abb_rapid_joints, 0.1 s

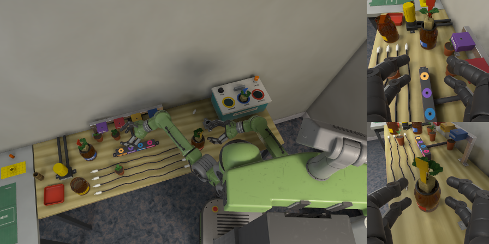R joints -32 -14 48 62 77 -78 45, 411 234 166, -1 88 -47, 100 1 0, 59, tips 19 -37 146, 18 37 147, -18 37 147, -18 -36 147. L joints 42 -11 57 54 109 85 -53, 360 685 188, -14 80 -58, 99 17 0, 56, tips 18 36 146, 18 -36 146, -18 -37 147, -18 36 146. Torso joints 781. Base. Camera -210 384 1446, 47 0 -88, 3 -100 2
T_ROB_R: MoveAbsJ [-32.3,-13.9,48.4,62.3,77.3,-78.3,44.5], vmax, fine, tool0;
T_ROB_R: g_MoveTo 58.7;
T_ROB_R: Set_thumb [18.5,-37.4,146.2];
T_ROB_R: Set_index [18.4,37.2,147.0];
T_ROB_R: Set_middle [-18.4,36.7,146.7];
T_ROB_R: Set_ring [-18.4,-36.3,146.8];
T_ROB_L: MoveAbsJ [42.2,-10.7,57.3,54.4,108.9,84.7,-53.5], vmax, fine, tool0;
T_ROB_L: g_MoveTo 56.5;
T_ROB_L: Set_thumb [18.4,36.4,146.4];
T_ROB_L: Set_index [18.4,-36.1,146.4];
T_ROB_L: Set_middle [-18.4,-36.7,146.6];
T_ROB_L: Set_ring [-18.4,36.4,146.3];
Set_torso [781.0];
Set_base [0.0,0.0,0.0];

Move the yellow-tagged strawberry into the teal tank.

T_ROB_R: MoveAbsJ [-38.4,-21.5,49.3,68.2,64.2,-61.5,50.2], vmax, fine, tool0;
T_ROB_R: g_MoveTo 58.3;
T_ROB_R: Set_thumb [18.5,-37.3,146.2];
T_ROB_R: Set_index [18.4,37.0,146.9];
T_ROB_R: Set_middle [-18.4,36.5,146.7];
T_ROB_R: Set_ring [-18.4,-36.1,146.8];
T_ROB_L: g_MoveTo 56.6;
T_ROB_L: Set_thumb [18.4,36.5,146.4];
T_ROB_L: Set_index [18.4,-36.0,146.5];
T_ROB_L: Set_middle [-18.4,-36.9,146.8];
T_ROB_L: Set_ring [-18.4,36.5,146.2];
